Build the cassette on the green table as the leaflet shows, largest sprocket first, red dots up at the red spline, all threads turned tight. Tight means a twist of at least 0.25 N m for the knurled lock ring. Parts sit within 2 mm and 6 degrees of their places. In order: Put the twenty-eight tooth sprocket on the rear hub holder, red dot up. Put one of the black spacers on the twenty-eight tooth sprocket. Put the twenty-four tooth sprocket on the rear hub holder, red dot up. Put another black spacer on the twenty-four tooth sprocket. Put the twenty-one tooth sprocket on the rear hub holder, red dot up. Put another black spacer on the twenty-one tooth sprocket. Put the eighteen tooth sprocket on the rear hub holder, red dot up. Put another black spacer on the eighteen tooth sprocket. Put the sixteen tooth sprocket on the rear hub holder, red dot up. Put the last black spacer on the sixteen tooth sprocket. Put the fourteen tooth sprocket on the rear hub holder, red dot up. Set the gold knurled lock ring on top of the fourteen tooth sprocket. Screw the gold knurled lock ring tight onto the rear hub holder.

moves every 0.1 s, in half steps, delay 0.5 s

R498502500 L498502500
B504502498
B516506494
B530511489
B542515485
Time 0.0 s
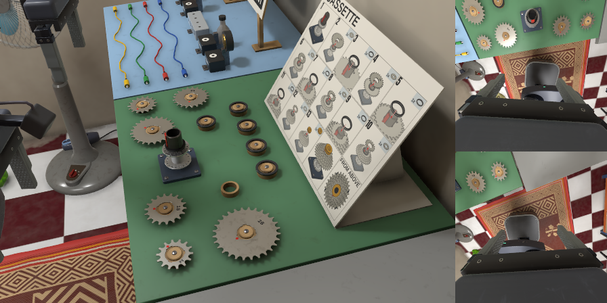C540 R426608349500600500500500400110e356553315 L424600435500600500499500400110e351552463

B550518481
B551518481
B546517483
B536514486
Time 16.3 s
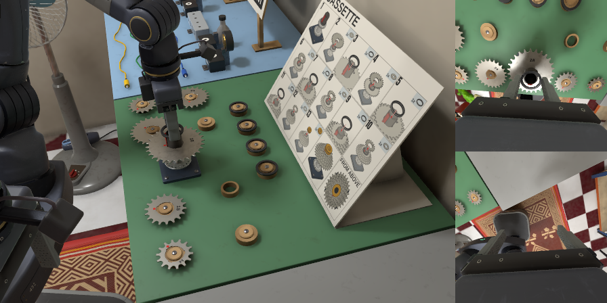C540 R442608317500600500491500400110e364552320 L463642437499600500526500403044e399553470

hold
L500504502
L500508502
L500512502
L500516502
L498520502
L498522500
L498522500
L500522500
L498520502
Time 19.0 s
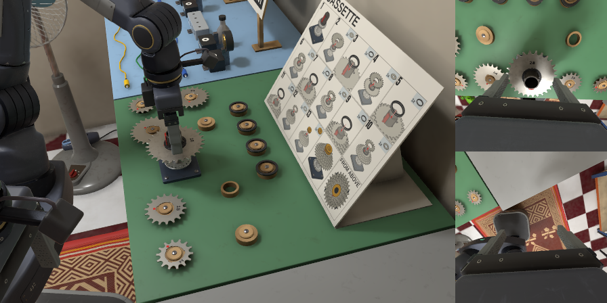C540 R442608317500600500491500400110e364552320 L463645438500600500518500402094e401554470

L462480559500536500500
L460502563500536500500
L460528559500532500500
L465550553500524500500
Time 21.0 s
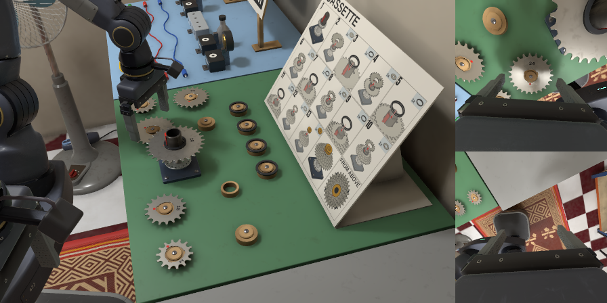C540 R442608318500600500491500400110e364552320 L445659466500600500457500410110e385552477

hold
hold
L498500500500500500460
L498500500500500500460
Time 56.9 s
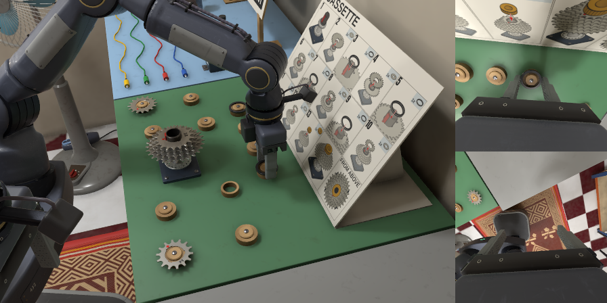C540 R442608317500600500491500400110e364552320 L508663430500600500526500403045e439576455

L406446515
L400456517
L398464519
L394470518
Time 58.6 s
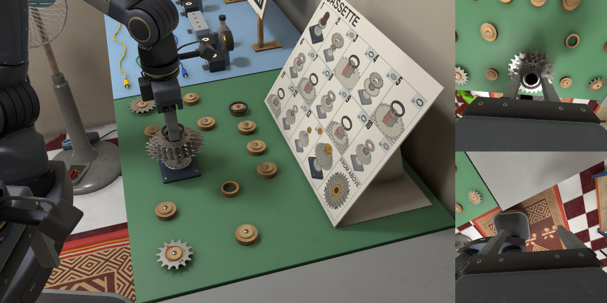C540 R442608317500600500491500400110e364552320 L463643437500600500526500403045e399553470

L498512502
hold
hold
L498504500500500500510
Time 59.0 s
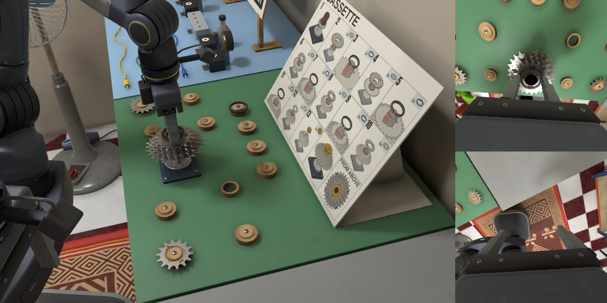C540 R442608317500600500491500400110e364552320 L463645437500600500526500403045e399553470

hold
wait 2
L498504502
hold
L498490504500498500529
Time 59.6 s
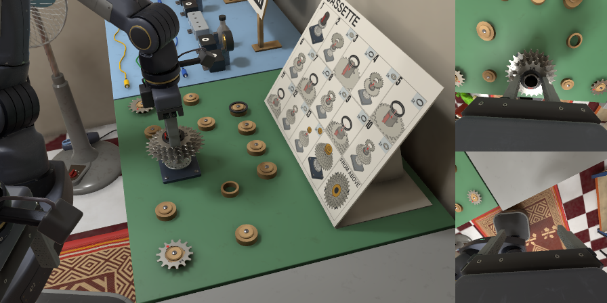C540 R442608317500600500491500400110e364552320 L462646437500600500526500403045e400553470

L495466506500490500500
L488442519500482500500
L476432546500472500500
L463448573500466500500
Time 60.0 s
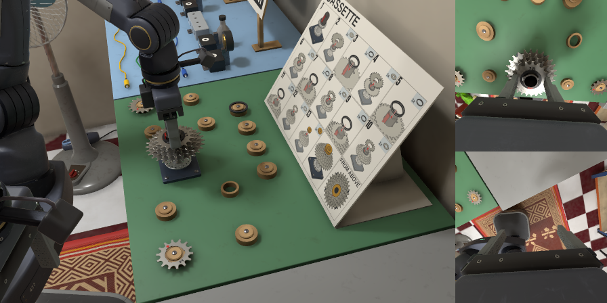C540 R442608317500600500491500400110e364552320 L462646437500600500526500403055e400553470

L456478588500466500500
L451504598500464500500
L451524596500464500500
L451536594500466500500
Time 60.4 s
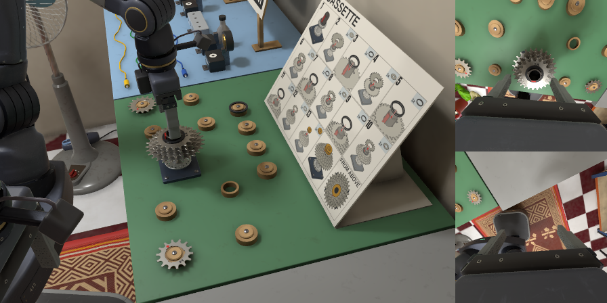C540 R442608317500600500491500400110e364552320 L461637440500600500535500406084e396553471

L451544594500466500500
L454550590500464500500
L456558586502464500500
L461564579502466500500
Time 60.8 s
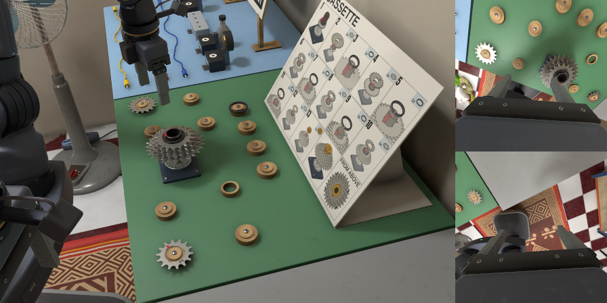C540 R442608318500600500491500400110e364552320 L451633460501600500559499419084e380552477

L466572567500466500500
L474566548500472500500
L486548525502484500500
L495526508502494500500
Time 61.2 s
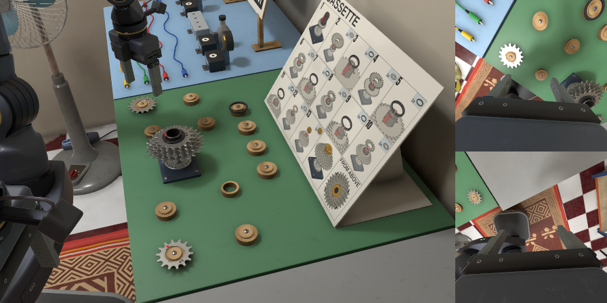C540 R442608318500600500491500400110e364552320 L441643480501600499578499437084e370553478

L498510500
hold
hold
hold
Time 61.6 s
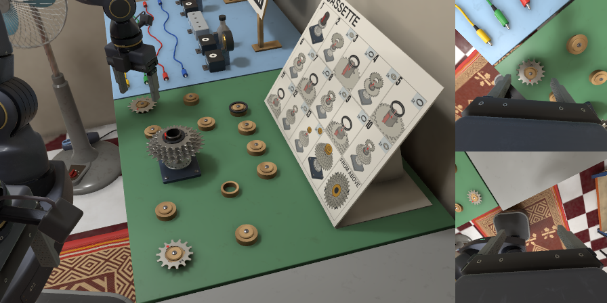C540 R442608318500600500491500400110e364552320 L435657492500600499590499456084e373552478

hold
L500502498
hold
hold
hold
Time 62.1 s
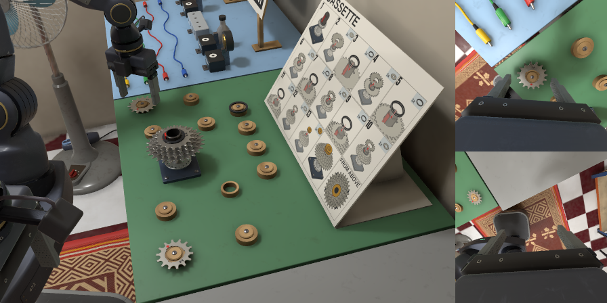C540 R442608318500600500491500400110e364552320 L435659492500600500590500457084e375552478

L502514500
L504526500
L502526500
L498518500
L498508500500500500500
hold
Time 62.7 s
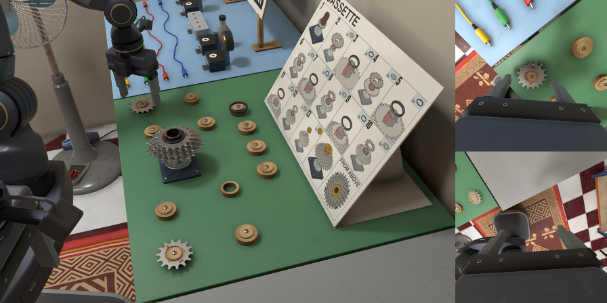C540 R442608318500600500491500400110e364552320 L435659492500600500590500457084e376552478

L498502500
L498502500500500500460
L498502500500500500460
L498502500500500500460
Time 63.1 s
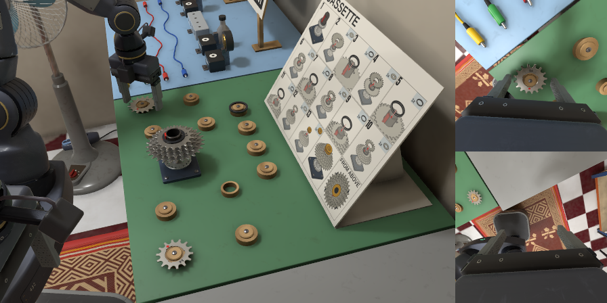C540 R442608318500600500491500400110e364552320 L436664492500600500590500457084e380552478

L498502500500500500460
L498502500500500500460
L498502500500500500490
L498498500500500500490
L498486498500502500490
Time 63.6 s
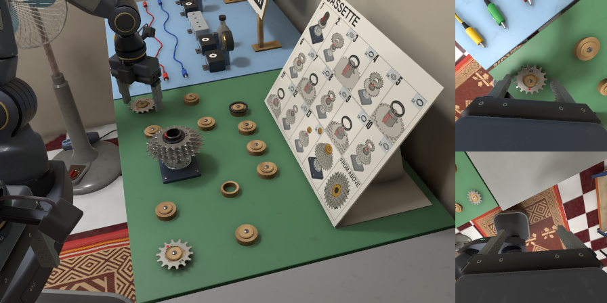C540 R442608318500600500491500400110e364552320 L436664492500600500590500457081e381552478

L503472492500508500500
L513458471500518500500
L525448448500528500500
L532450431500534500500
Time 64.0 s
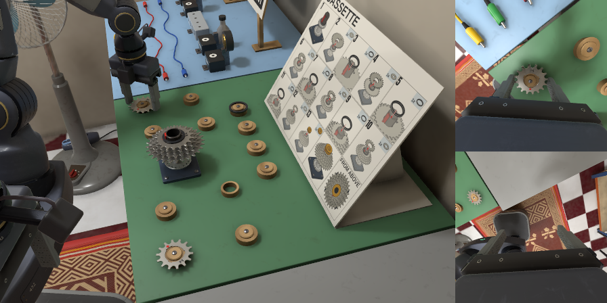C540 R442608318500600500491500400110e364552320 L436664492500600500590500457069e381552478

L537458423500536500500
L537466421500536500500
L538470417498536500500
L540472417498536500500
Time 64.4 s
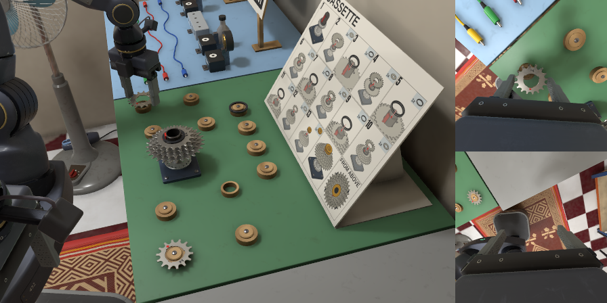C540 R442608318500600500491500400110e364552320 L438656488500600500586500448069e376552478

L540476417498536500500
L540480415500534500500
L540482413500536500500
L540488415498536498500
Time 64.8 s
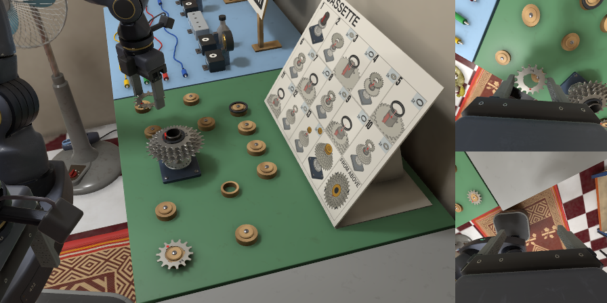C540 R442608318500600500491500400110e364552320 L446647471500600501569501427069e377552478

L538496419498534498500
L525510444500524500500
L513518469500514500500
L505514488498506500500
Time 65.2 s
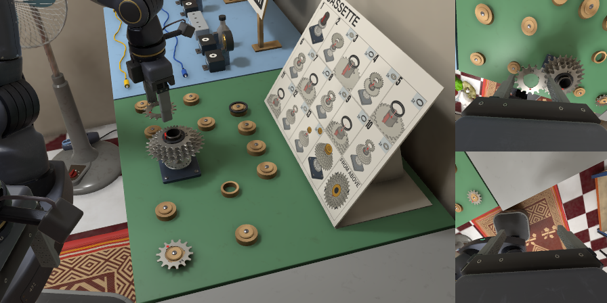C540 R442608318500600500491500400110e364552320 L455642453499600501547501412069e386552476

hold
hold
hold
hold
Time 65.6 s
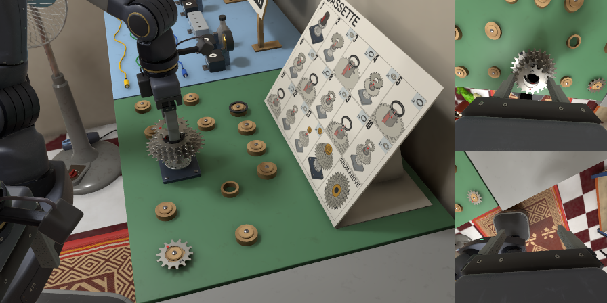C540 R442608317500600500491500400110e364552320 L462642438499600501527501404069e397553471

hold
L496502504
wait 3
L500502500
L500506500
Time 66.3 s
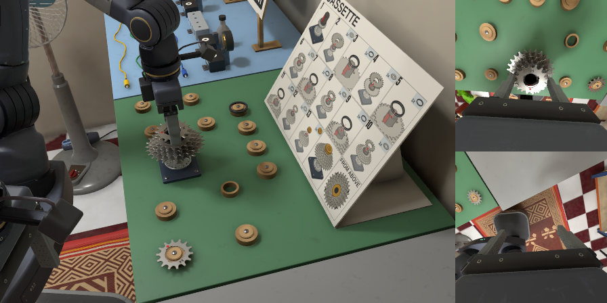C540 R442608317500600500491500400110e364552320 L463643437500600500525500403069e399553470

L500510500
L498514500
L498514500
L498512500
hold
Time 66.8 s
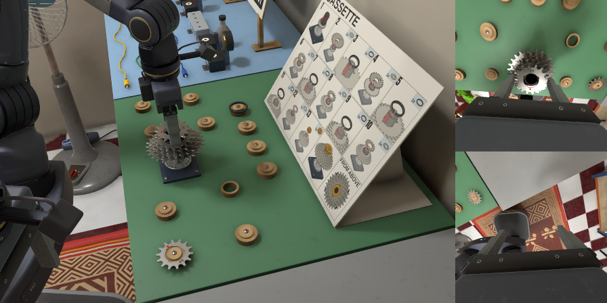C540 R442608317500600500491500400110e364552320 L463643437500600500525500403069e399553470

hold
hold
L498502502500500498512
hold
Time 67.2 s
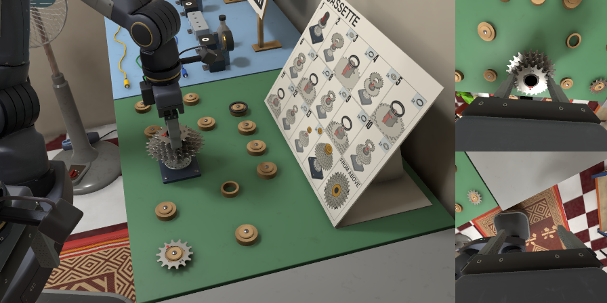C540 R442608317500600500491500400110e364552320 L463645437500600500525500403069e400553470

L498502500500500500500
hold
hold
hold
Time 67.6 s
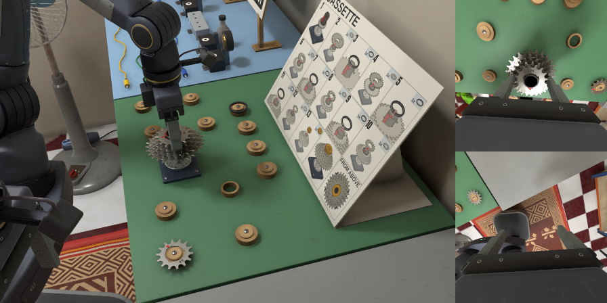C540 R442608317500600500491500400110e364552320 L463646437500600500525500403069e400554470

L500490504
L501472506
L514458523500500500477
L532456549
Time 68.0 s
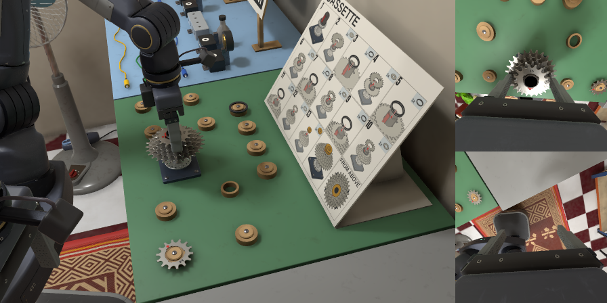C540 R442608317500600500491500400110e364552320 L463646437500600500525500403081e400553470

L546468572
L551486581
L553502583
L553514583
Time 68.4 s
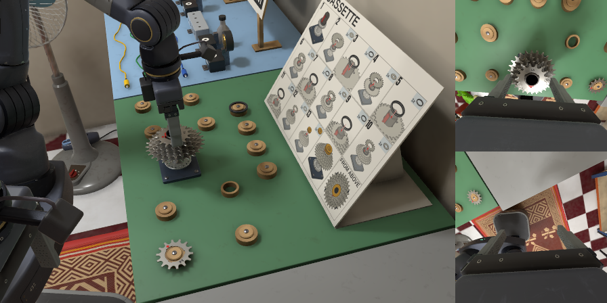C540 R442608317500600500491500400110e364552320 L463642438500600500525500403081e399553470

L553522581
L553530581
L549538577
L548548573
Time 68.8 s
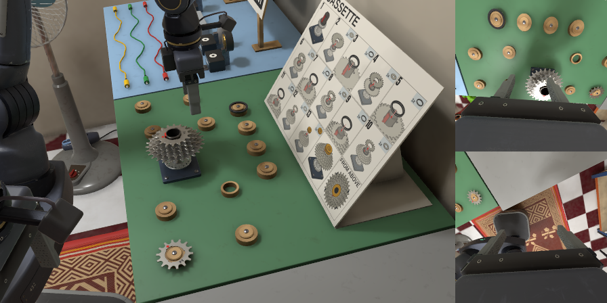C540 R442608317500600500491500400110e364552320 L474636454500600499525500403060e400554472

L541558562
L532568549
L519564532
L507544515
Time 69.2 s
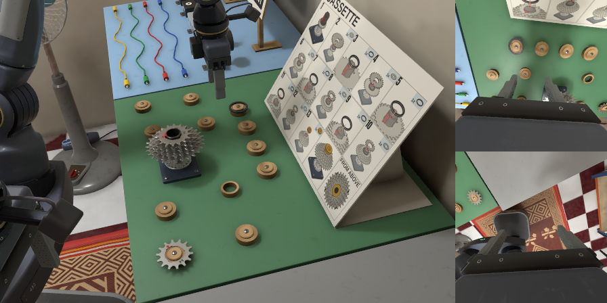C540 R442608317500600500491500400110e364552320 L485641471499600500525500403058e410558473

L500522502
hold
hold
L498500500500500498500
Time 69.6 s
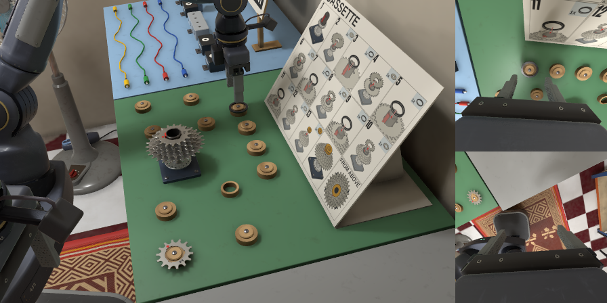C540 R442608318500600500491500400110e364552320 L494654484499600500525500403058e421565476

hold
hold
L500514498
L502528498
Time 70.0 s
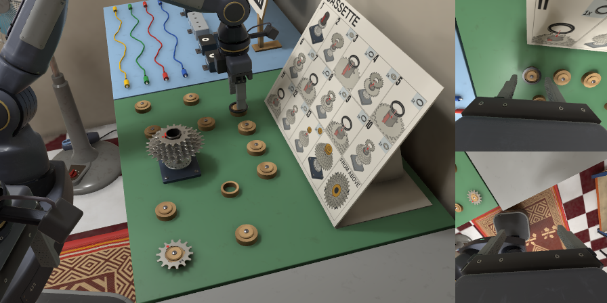C540 R442608318500600500491500400110e364552320 L494658485500600500525500403058e423568477

L500528498
L498518498
hold
hold
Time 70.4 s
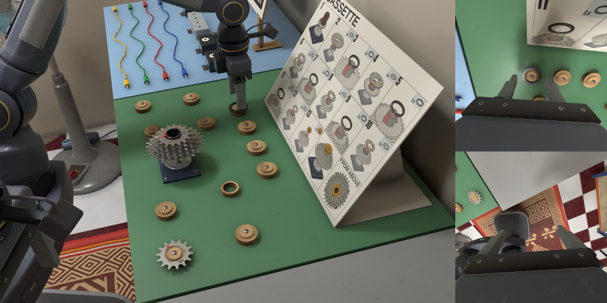C540 R442608318500600500491500400110e364552320 L494658485501600500525500403058e423567477

L498500500502500500460
L498500500502500500460
L498502500500500500460
hold
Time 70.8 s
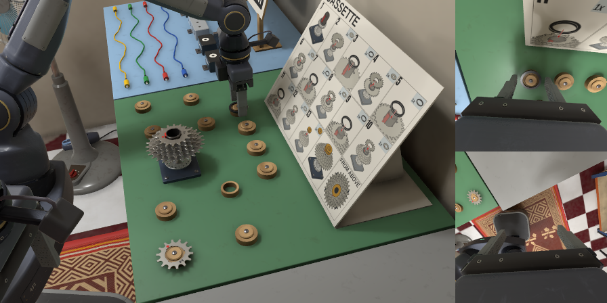C540 R442608318500600500491500400110e364552320 L495663484500600500525500403058e425569477

hold
L500500500500500500460
L500498500500500500490
L496486498500500500490
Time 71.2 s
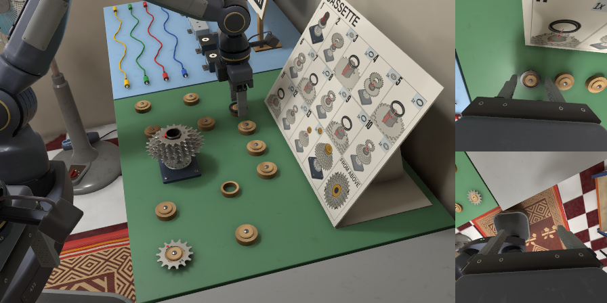C540 R442608318500600500491500400110e364552320 L495663484500600501525501403058e425569477

L493470491500500500490
L477454470
L461446444
L448448427
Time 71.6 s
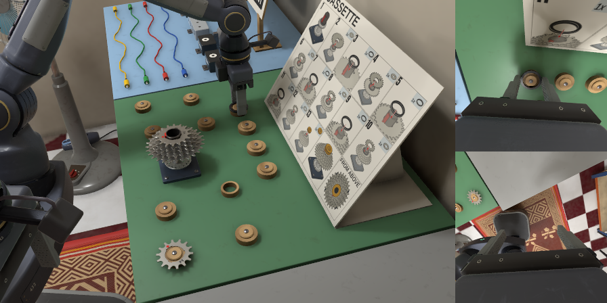C540 R442608318500600500491500400110e364552320 L495663484500600500525500403045e425569477

L445456421
L443464418
L441470416
L440472414
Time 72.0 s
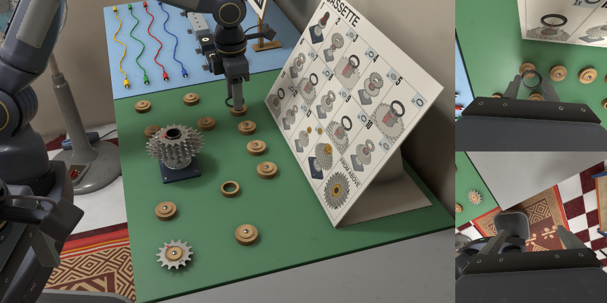C540 R442608318500600500491500400110e364552320 L492655480500600500525500403045e422566476

L440476414
L440482414
L441488416
L457502440
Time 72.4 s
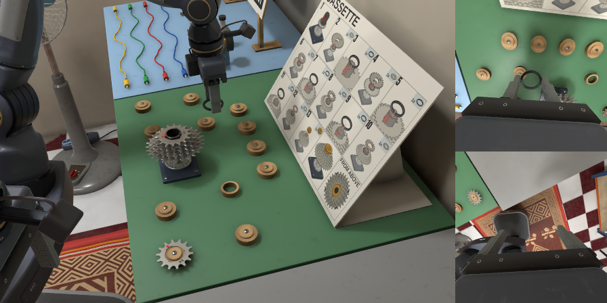C540 R442608318500600500491500400110e364552320 L480646462500600501525501403045e410558472

L477512468
L489512487
hold
hold
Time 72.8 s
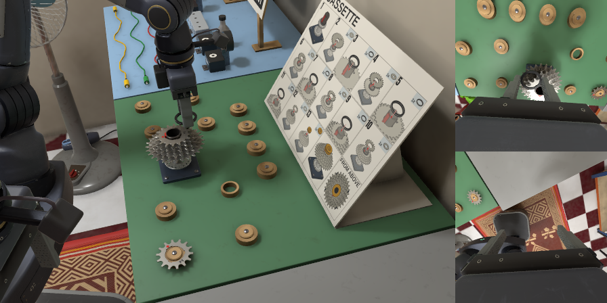C540 R442608317500600500491500400110e364552320 L467641444500600501525501403045e400554470

hold
L500502502
L500506502
L498514502
